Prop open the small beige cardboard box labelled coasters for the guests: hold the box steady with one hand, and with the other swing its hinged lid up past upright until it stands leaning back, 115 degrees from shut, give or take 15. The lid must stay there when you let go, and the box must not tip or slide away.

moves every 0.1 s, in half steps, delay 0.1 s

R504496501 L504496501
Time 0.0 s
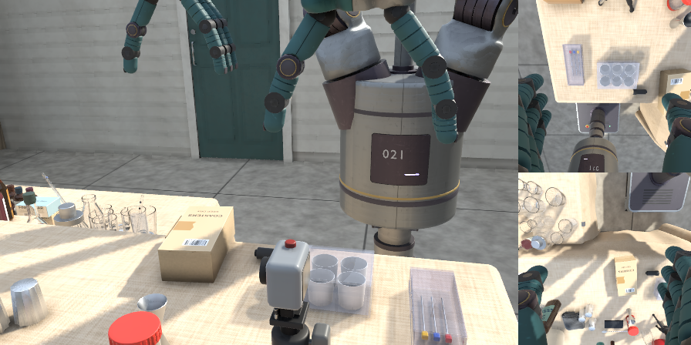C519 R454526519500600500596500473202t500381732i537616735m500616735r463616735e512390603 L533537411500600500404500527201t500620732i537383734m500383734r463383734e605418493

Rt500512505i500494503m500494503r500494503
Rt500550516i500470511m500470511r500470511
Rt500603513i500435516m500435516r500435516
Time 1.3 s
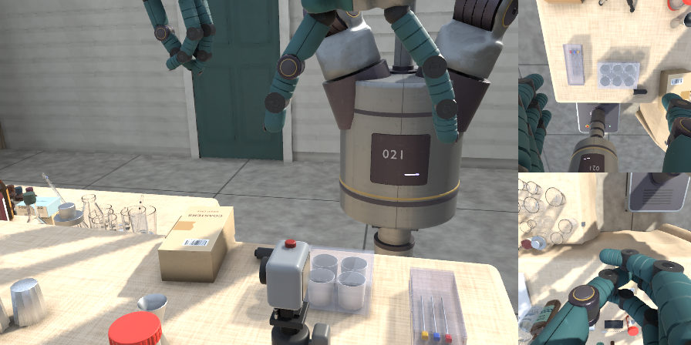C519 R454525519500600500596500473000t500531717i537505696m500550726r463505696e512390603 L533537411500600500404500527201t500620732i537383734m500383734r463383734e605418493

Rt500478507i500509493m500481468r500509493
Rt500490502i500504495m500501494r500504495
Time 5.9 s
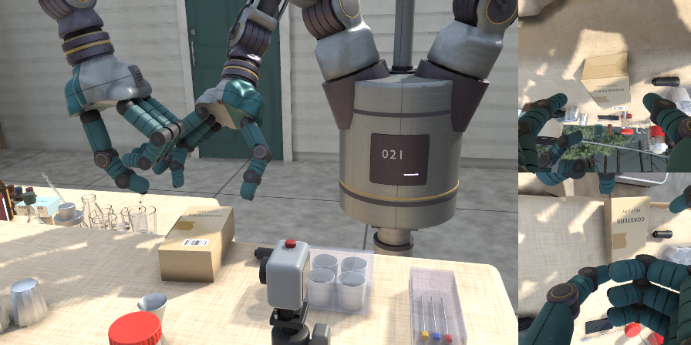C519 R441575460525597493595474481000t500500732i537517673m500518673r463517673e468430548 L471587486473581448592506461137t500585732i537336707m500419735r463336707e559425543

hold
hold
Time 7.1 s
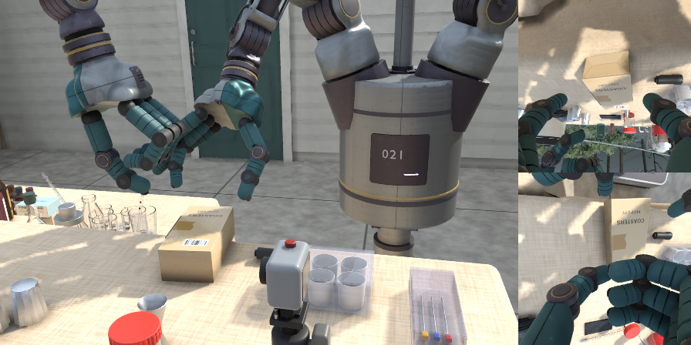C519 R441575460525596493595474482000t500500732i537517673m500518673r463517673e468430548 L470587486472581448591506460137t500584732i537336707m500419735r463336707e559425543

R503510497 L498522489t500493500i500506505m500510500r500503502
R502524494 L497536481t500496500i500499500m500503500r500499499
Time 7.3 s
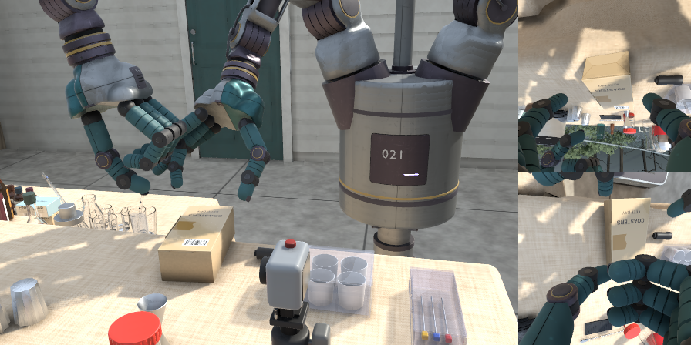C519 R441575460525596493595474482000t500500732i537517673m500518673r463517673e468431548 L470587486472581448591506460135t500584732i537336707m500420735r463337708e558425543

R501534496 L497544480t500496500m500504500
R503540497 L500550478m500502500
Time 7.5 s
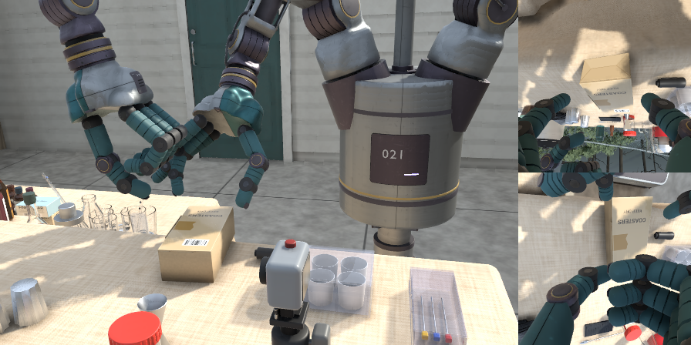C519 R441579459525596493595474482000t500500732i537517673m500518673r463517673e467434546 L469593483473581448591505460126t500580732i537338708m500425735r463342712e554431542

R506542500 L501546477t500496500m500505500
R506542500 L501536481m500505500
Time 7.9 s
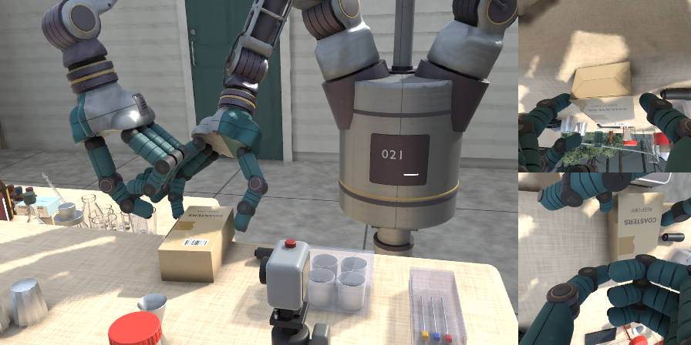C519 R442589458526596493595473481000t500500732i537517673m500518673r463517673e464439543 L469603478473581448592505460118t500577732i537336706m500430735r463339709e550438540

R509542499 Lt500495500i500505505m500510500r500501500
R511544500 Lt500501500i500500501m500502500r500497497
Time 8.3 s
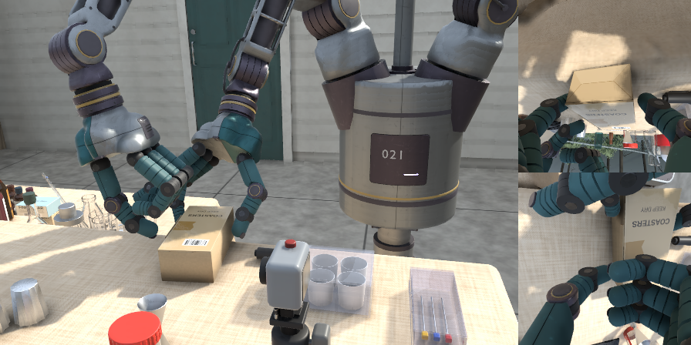C519 R443599458526596493595473482000t500500732i537517673m500518673r463517673e462445540 L469604478472581448591506460110t500574732i537338708m500436735r463342712e550438540

R513528501 Lt500498500i500498498r500495495
R513518501 Lt500492499i500501501m500515498r500499499
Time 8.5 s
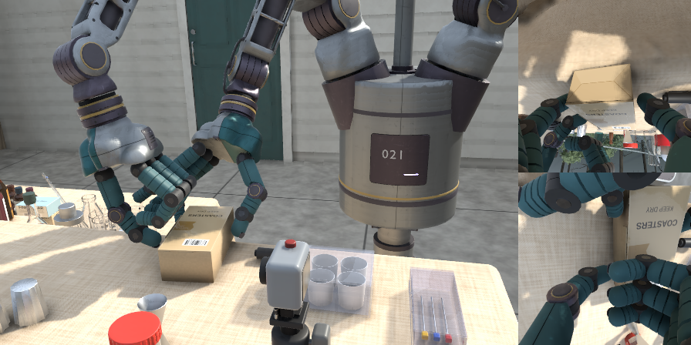C519 R444604458526596493595474482000t500500732i537517673m500518673r463517673e462446539 L468604478472581448591506460104t500570732i537339709m500437735r463340711e550438540

R513510501 Lt500485498i500506505m500527495r500504503
R509500499 Lt500478497i500510508m500533493r500507506
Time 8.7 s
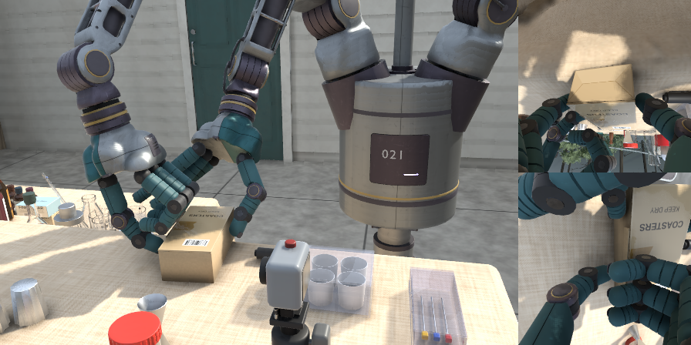C519 R445606458526596493595474482000t500500732i537517673m500518673r463517673e462447538 L468604478472581448591506460099t500569732i537340710m500442734r463343713e550438540

Li500512509m500530494r500509507
Lt500476497i500510508m500531494r500507505
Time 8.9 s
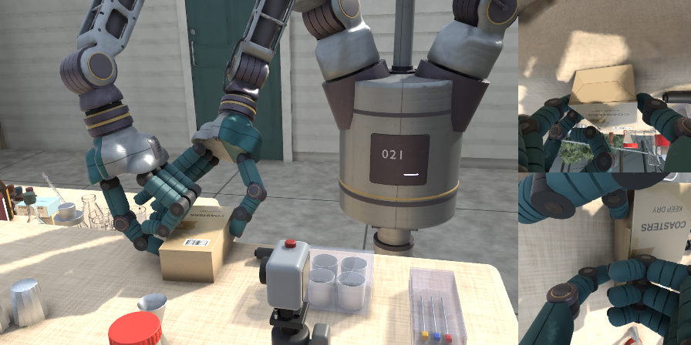C519 R446606457525596493595474482000t500500732i537517673m500518673r463517673e462447538 L469604478472581448591506460095t500568731i537346716m500444734r463349718e550438540

Lt500479498i500511507m500529495r500507505
R504496501 Lt500481498i500511507m500526495r500505504
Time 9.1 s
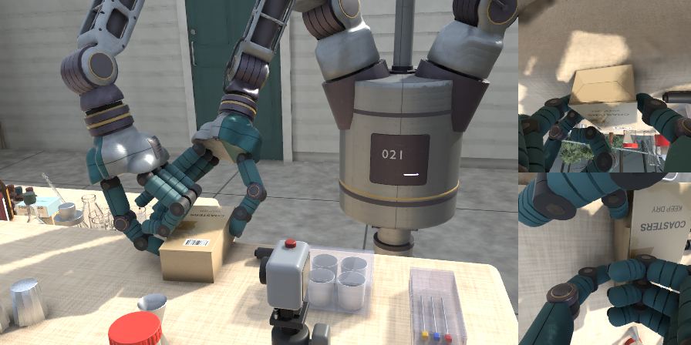C519 R446606457525597493595474482000t500500732i537517673m500518673r463517673e462447538 L469604478472581448591506460095t500567731i537352720m500444734r463353721e550438540

R515496500 L504498501i500507505m500525496r500505503
R527496498500502500500 L504500501t500483498i500508505m500524496r500503502
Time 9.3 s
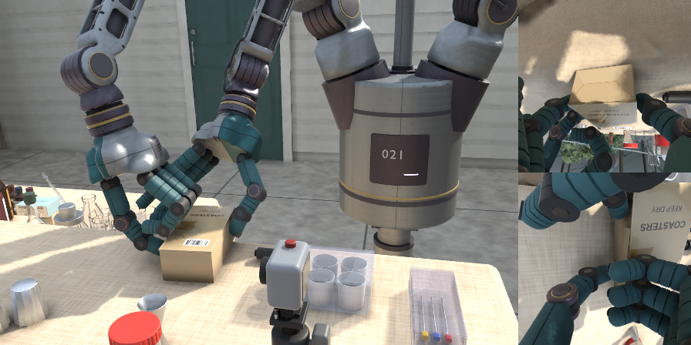C519 R446606457525596493595474482000t500500732i537517673m500518673r463517673e462447538 L469604478472581448591506460095t500567731i537359724m500444734r463355722e550438540

R525494497 L504500501t500483499i500505503
R513490499 Lt500484499i500499499m500523497
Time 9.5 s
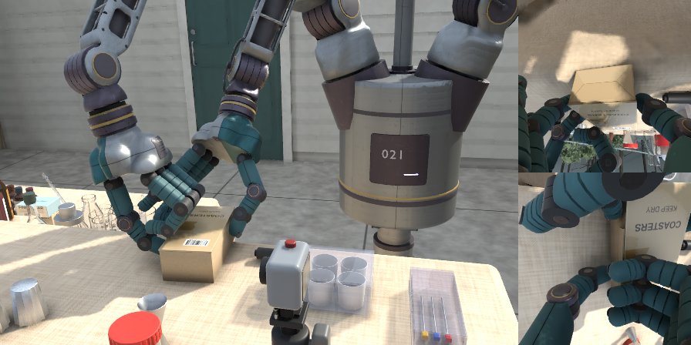C519 R449606457525596493595474481000t500500732i537517673m500518673r463517673e463445538 L469604478472581448591506460095t500567731i537363728m500444734r463362727e549438540

R506484502 L502502501i500500499
R504478501 Li500501500
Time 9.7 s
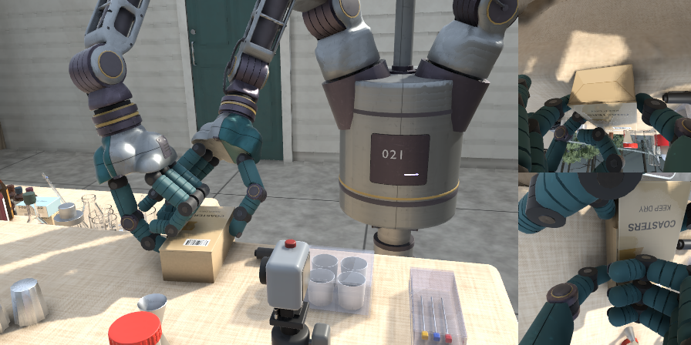C519 R450606457525597493595474481000t500500732i537517673m500518673r463517673e463445538 L469604477472581448591506460095t500567731i537365728m500443734r463361726e549438540

R504474501 Li500504502
R504472501500502500500 Li500506503
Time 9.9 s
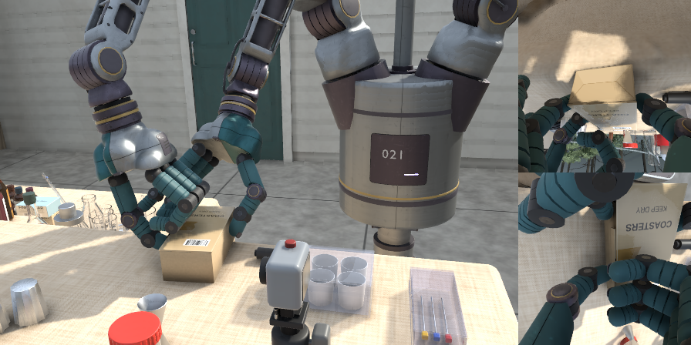C519 R450603457525597493595474481000t500499733i537517673m500518673r463517673e464443539 L468604477472581448591506460095t500567732i537365728m500443734r463361726e549439540

R504468500
R504466500t500502499
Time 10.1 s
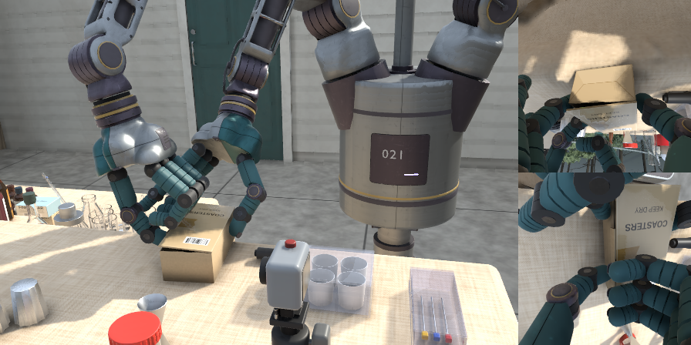C519 R450601457525597492594474480000t500499733i537517673m500518673r463517673e465441540 L469604477472581448591506460095t500567732i537368729m500443734r463361726e549439540

R507464498 Li500504501
R511460500
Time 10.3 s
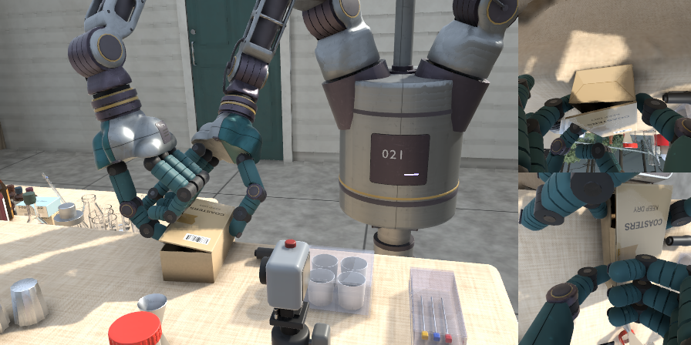C519 R450597457525597492594474480000t500499733i537517673m500517673r463517673e465439541 L468604477472581448591506460095t500567732i537370730m500443734r463361726e549439540

R513458499t500502499 Li500504501m500522497
R518458498t500501500
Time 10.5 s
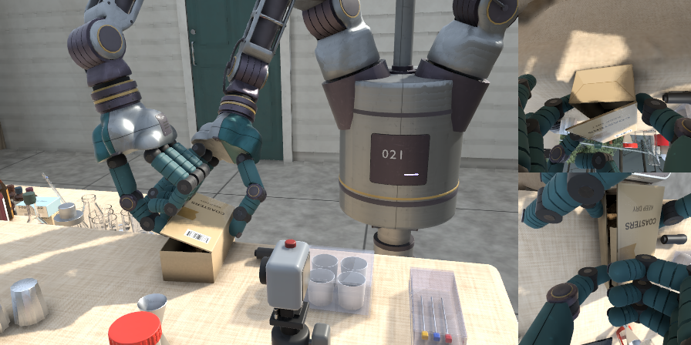C519 R451593456525597492594474480000t500500732i537517673m500518673r463517673e467436542 L468604477472581448591506460095t500567732i537373731m500443734r463361726e549439540

R522456498t500500499
R527454498t500499500
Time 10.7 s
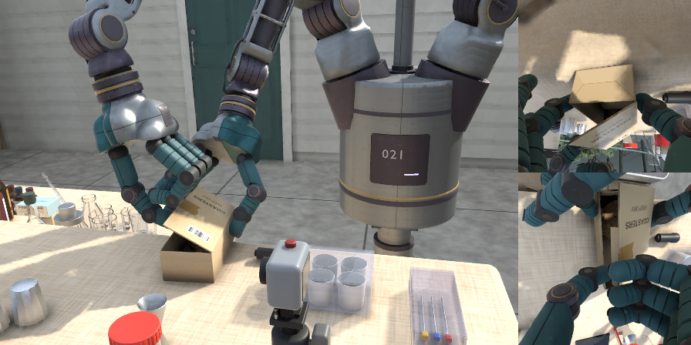C519 R452590456525597492595474480000t500500732i537517673m500518673r463517673e468435542 L468604477472581448591506460095t500567732i537375731m500443734r463361726e549439540

R531452497
R538454496
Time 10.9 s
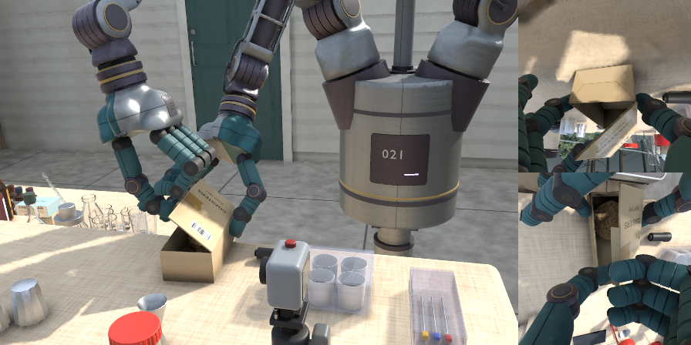C519 R455586456524597492594474480000t500500731i537517673m500518673r463517673e470432544 L468604477472581448591506460095t500567732i537375732m500443734r463361726e549439540

R543458493
R546462492
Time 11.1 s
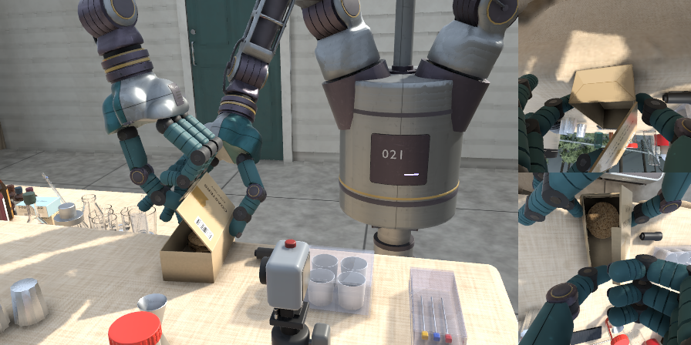C519 R460580455524597492595474480000t500500732i537517673m500518673r463517673e473427545 L468604477472581448591506460095t500567732i537375732m500443734r463361726e549439540

R550468492
R552474494
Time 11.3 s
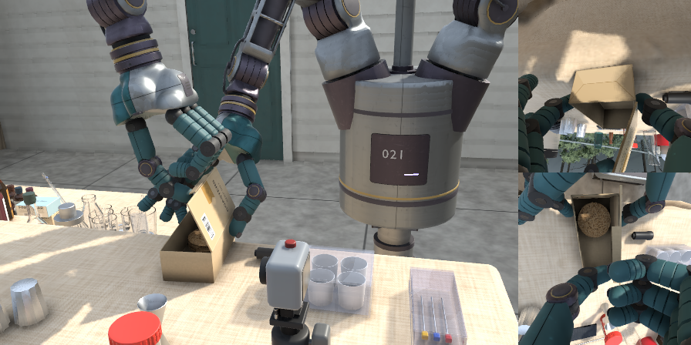C519 R465576454524597492595475480000t500500732i537517673m500518673r463517673e475424546 L468604477472581448591506460095t500567732i537375732m500443734r463361726e549439540

R552480494
R548484493
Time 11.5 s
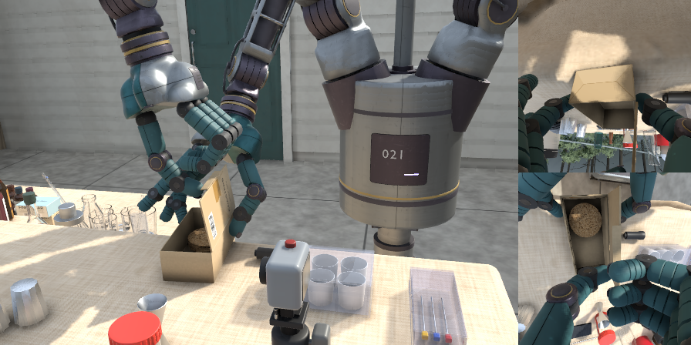C519 R470574453524597492595475480000t500500732i537517673m500518673r463517673e478422546 L468604477472581448591506460095t500567732i537375732m500443734r463361726e549439540

R545490494
R538494496
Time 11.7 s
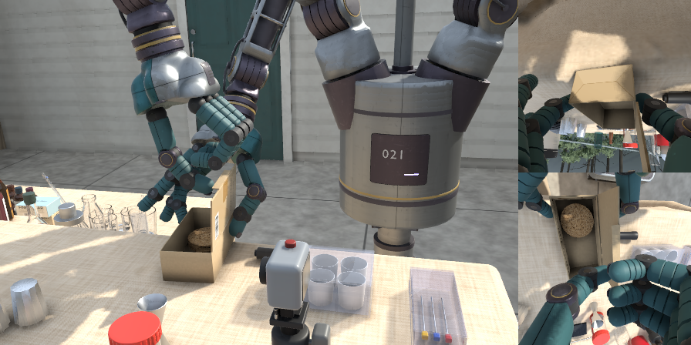C519 R475573452524597492595475480000t500500732i537517673m500518673r463517673e479421545 L468604477472581448591506460095t500567732i537375732m500443734r463361726e549439540

R533496498
R529498496t500501500
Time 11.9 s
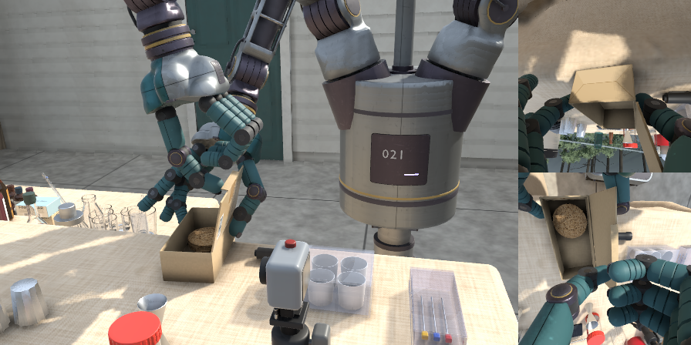C519 R478573452524597492595475480000t500498732i537517673m500518673r463517673e480420545 L469604477472581448591506460096t500567731i537375732m500443734r463361726e549439541

R525498497t500503499
R520500499t500505498 Lt500485499i500501501m500525496
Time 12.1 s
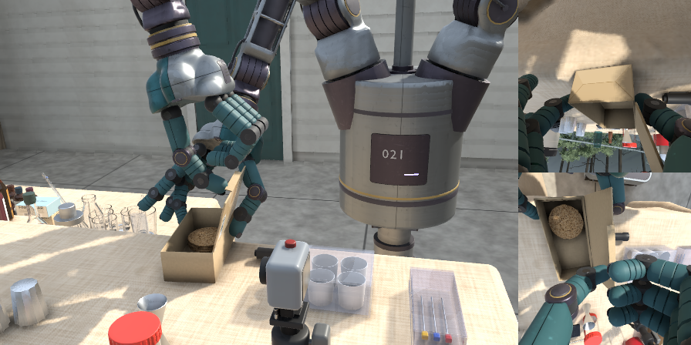C519 R480573451524597492595475480000t500496733i537517673m500518673r463517673e481420545 L469604477471580447592507461096t500566731i537375732m500442735r463361726e549439541

R515500500t500507498
Rt500508497
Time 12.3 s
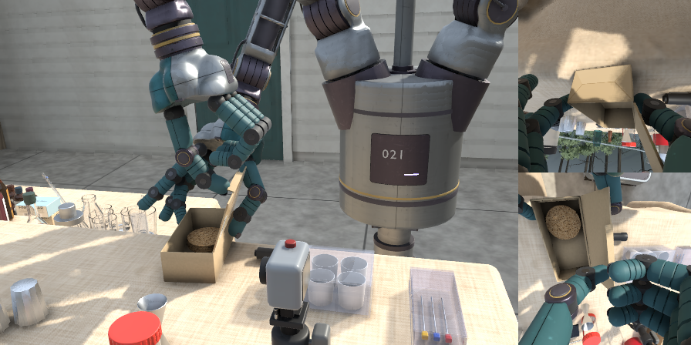C519 R481573451524597493595475480000t500495734i537517673m500518673r463517673e481420545 L469604477471580447592508461096t500566731i537375732m500441735r463361726e549439542

Rt500509497
Rt500509496
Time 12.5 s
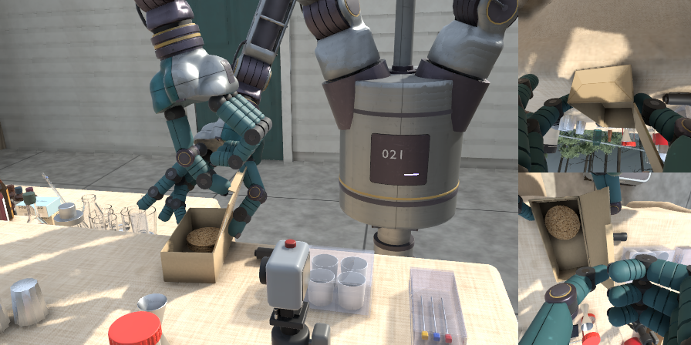C519 R481573451524597493595475480000t500496734i537517673m500518673r463517673e481420544 L468604477470579447592508461096t500566731i537376732m500441735r463361726e549439542

Rt500510496 Lt500489499m500520496
R504498501 L503500503502504494500t500496500m500508499r500499499
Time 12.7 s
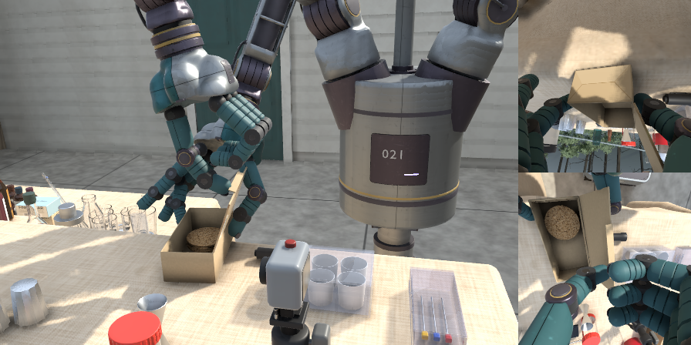C519 R481573451524597493595475480000t500496734i537517673m500518673r463517673e481420544 L468604477470579447592509461096t500566731i537376732m500441735r463361726e549439542

R495494502t500511495 L505498504501502496500t500501500m500499500r500499500
R481488505t500510495 L506496502501502496500t500501500r500499500
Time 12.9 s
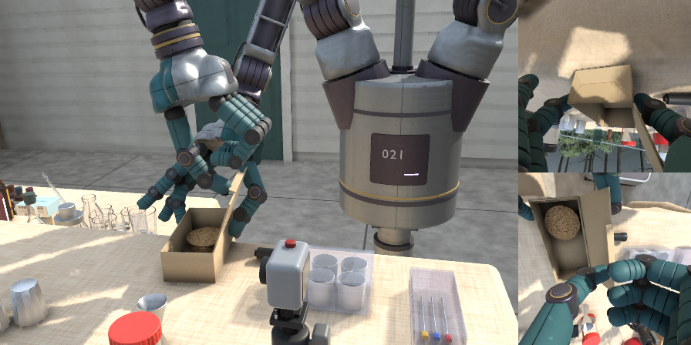C519 R481573452525597493595474480000t500499733i537517673m500518673r463517673e480420545 L468604477470579446592509461097t500566731i537376732m500440735r463362727e549439543

R467484508 L506494502501500496500t500502500m500499500
R457480511t500502499 L506494500501500498500t500502500m500499500
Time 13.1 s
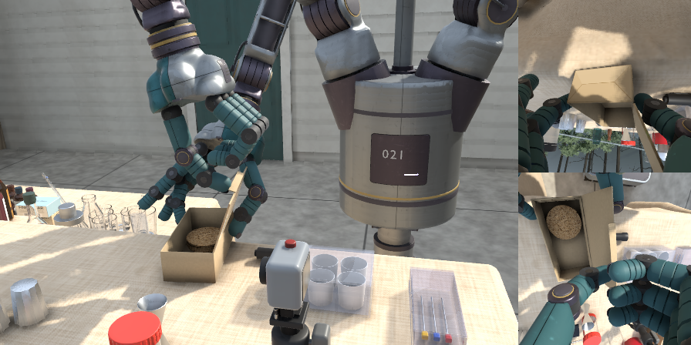C519 R479572452525597493595474480000t500504730i537517673m500518673r463517673e480420545 L468604477470579446592509461100t500567731i537376732m500439735r463362727e549439542

R455476510t500496502 L506496502t500505500i500495498m500495500r500495497
R454474508t500494503 L509494516t500511500i500479488m500487499r500484489
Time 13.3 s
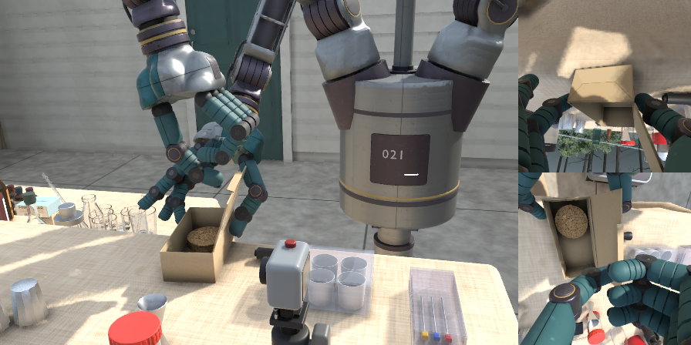C519 R473570453525597492594474480000t500507729i537517673m500518673r463517673e478420547 L469604477470579446592508462102t500569731i537376732m500438735r463364728e549438542

R458472509 L511490537501502498500t500515500i500470482m500482499r500487491
R458470509500500500500 L518484559501502498500t500517500i500471481m500482499r500482486
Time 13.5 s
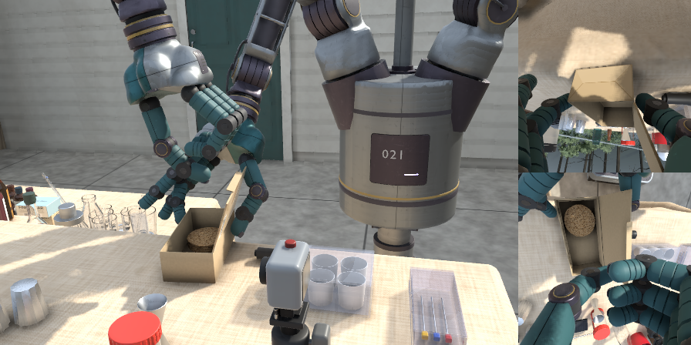C519 R468567454525596492594474480000t500503731i537517673m500518673r463517673e477420549 L469604479470579447592509461115t500574731i537364727m500431735r463355722e550437544

R460468510t500498501 L523482573501502498500t500515501i500480486m500483500r500487489
R461468511 L528478577501502496500t500518501i500489491m500483500r500488490
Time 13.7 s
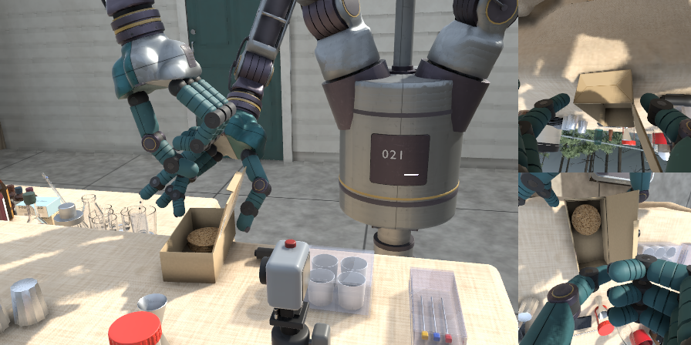C519 R463564454526596492594473480000t500501732i537517673m500517673r463517673e477420550 L471602486470580448591508460137t500584731i537345714m500419735r463347716e551434547

R462468509 L532472573t500511500i500494495m500488500r500492493
R466468506 L535470570500502496500
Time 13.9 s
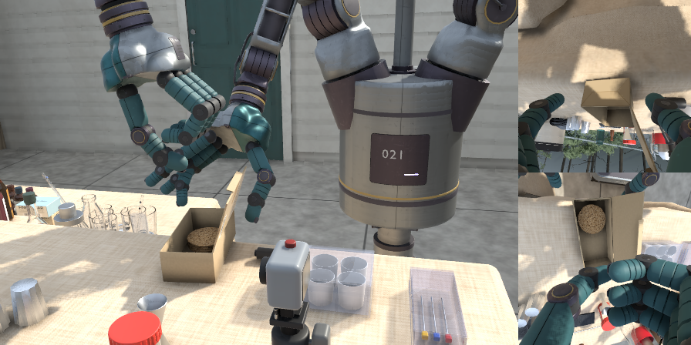C519 R458561456526596492594473480000t500501732i537517673m500518673r463517673e476420551 L474599495470580448591508459157t500594732i537339709m500408735r463339710e553430551

R473472504 L535468565i500498498e521472519
R483478506e500504494 L530472550501500496500r500499499e519478501
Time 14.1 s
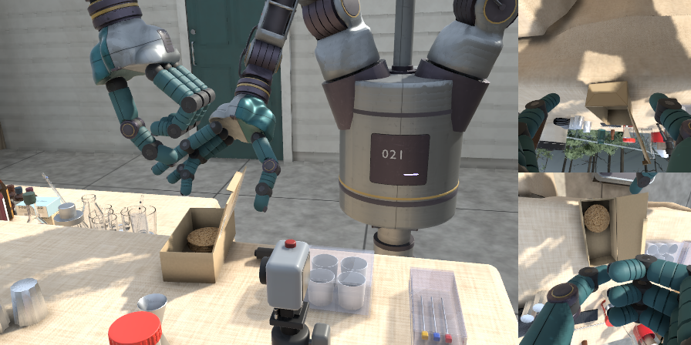C519 R454558456526596492594473480000t500501732i537517673m500518673r463517673e476420552 L477596502470580448590507458163t500596732i537336707m500405735r463337707e556426554

R488484504 L523480535e515486484
R496490500 L513488516e505496481
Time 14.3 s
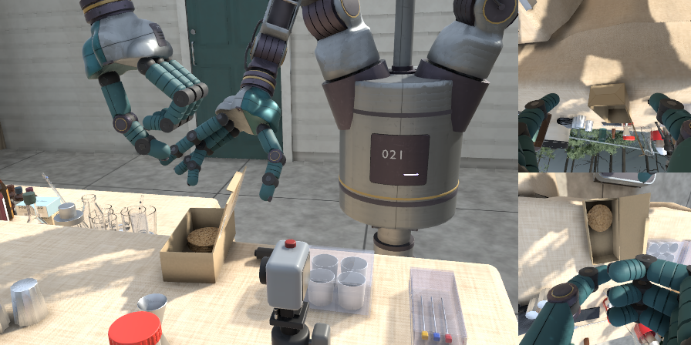C519 R453556456526596492594473480000t500501732i537517673m500517673r463517673e476420552 L480594506470580449590507458163t500597732i537336707m500405735r463336707e557424554

Le497504486
L502498501
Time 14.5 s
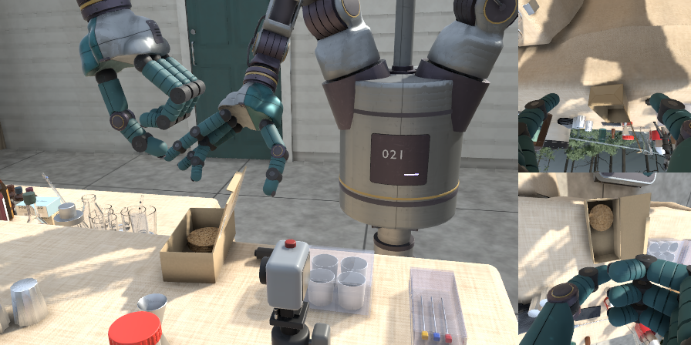C519 R452556456526596492594473480000t500501732i537517673m500518673r463517673e476420552 L481593508470581449590507458164t500597732i537336707m500405735r463336707e558423553

hold
hold
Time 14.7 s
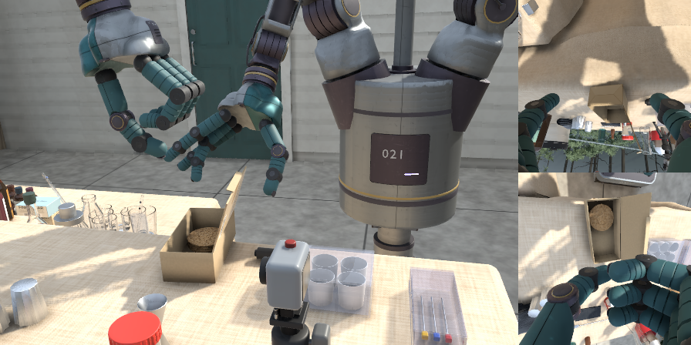C519 R452556456525596492594474480000t500501732i537517673m500518673r463517673e476420552 L481593508471581449591506458164t500597732i537336707m500405735r463336707e558423552

hold
hold
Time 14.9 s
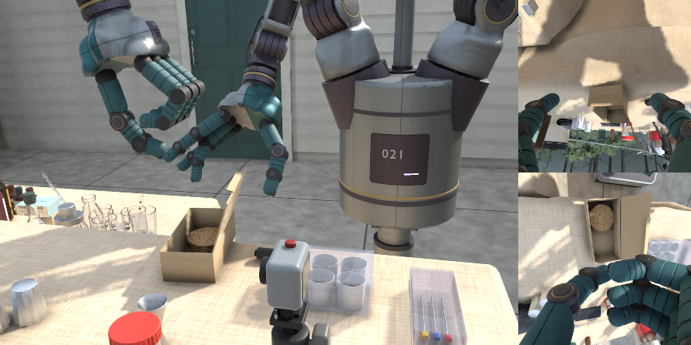C519 R452556456525596492594474480000t500501732i537517673m500518673r463517673e476420552 L481593508471581449591506458164t500597732i537336707m500405735r463336707e558423552

R504494501
hold
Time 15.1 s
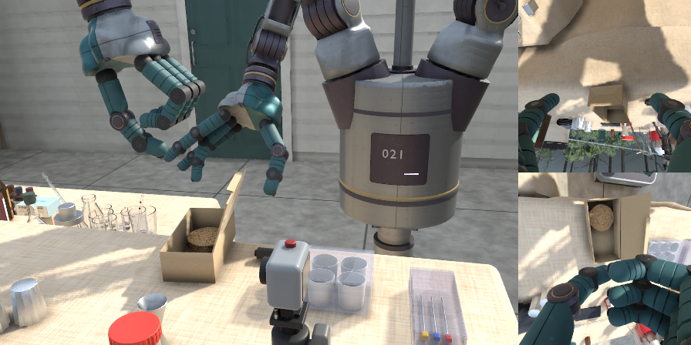C519 R452556456525596492594474480000t500501732i537517673m500518673r463517673e476420552 L481593508471581449591506458164t500597732i537336707m500405735r463336707e558423552

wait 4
R503496503
hold
hold
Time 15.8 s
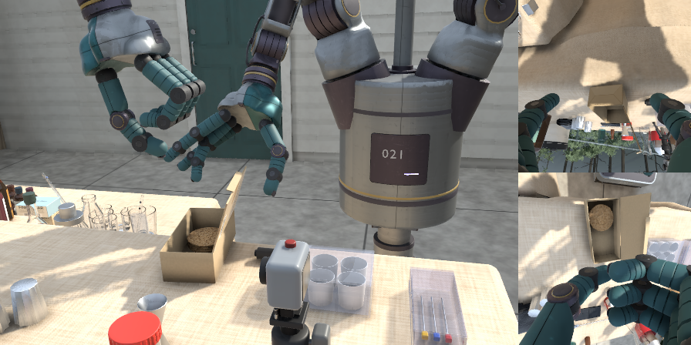C519 R452556457525596492594474480000t500501732i537517673m500518673r463517673e476420552 L481593508471581449591506458164t500597732i537336707m500405735r463336707e558423552

R504496501
hold
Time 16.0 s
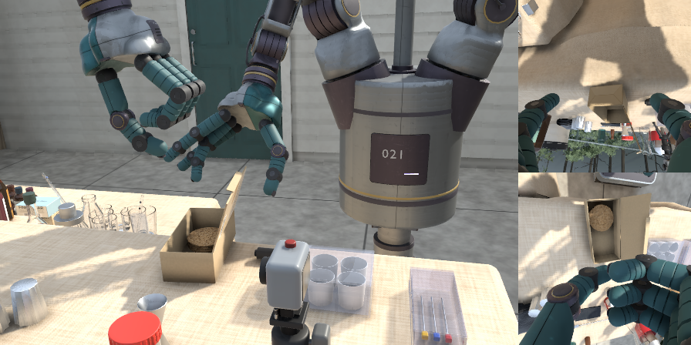C519 R452555457525596492594474480000t500501732i537517673m500518673r463517673e476420552 L481593508471581449591506458164t500597732i537336707m500405735r463336707e558423552

hold
hold
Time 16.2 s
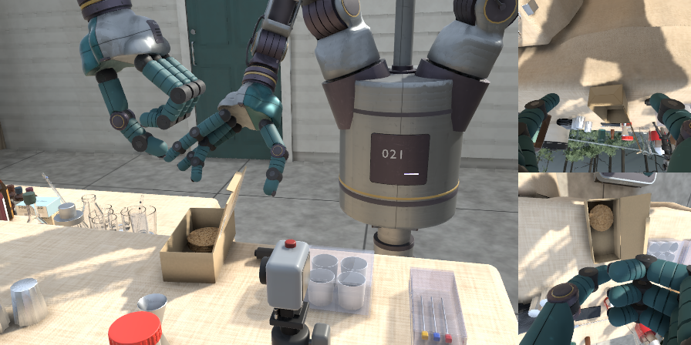C519 R452556457525596492594474480000t500501732i537517673m500518673r463517673e476420552 L481593508471581449591506458164t500597732i537336707m500405735r463336707e558423552

hold
hold
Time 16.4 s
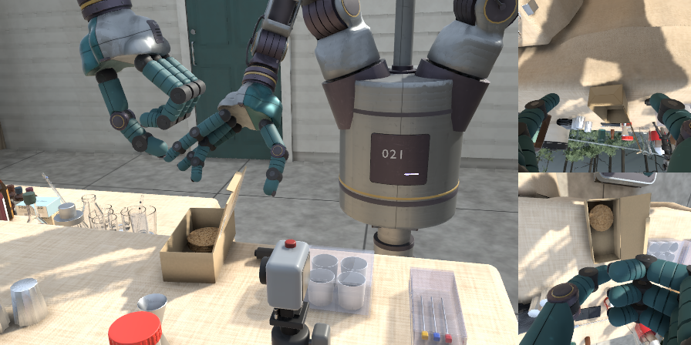C519 R452556456525596492594474480000t500501732i537517673m500518673r463517673e476420552 L481593508471581449591506458164t500597732i537336707m500405735r463336707e558423552

hold
hold
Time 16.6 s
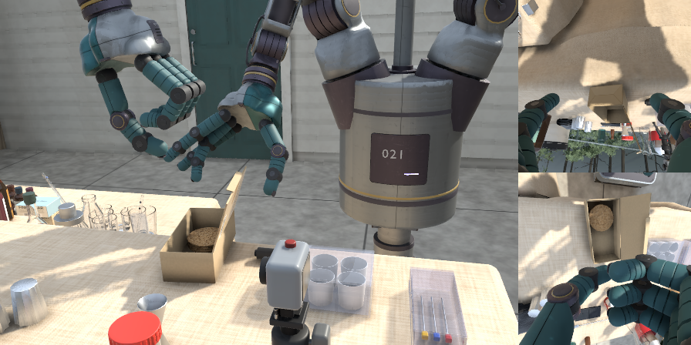C519 R452556457525596492594474480000t500501732i537517673m500518673r463517673e476420552 L481593508471581449591506458164t500597732i537336707m500405735r463336707e558423552

done
